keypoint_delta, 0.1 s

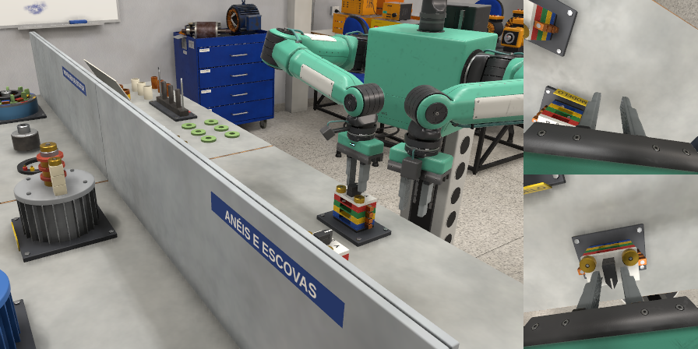R 234 500 1082, 0 100 0, -53 0 85, 30. L 310 458 881, 0 100 0, 74 0 -68, 30. Base. Camera 622, 0 40 91, 100 -1 0

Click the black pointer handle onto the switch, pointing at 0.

R499484502 L500501500 B500500500
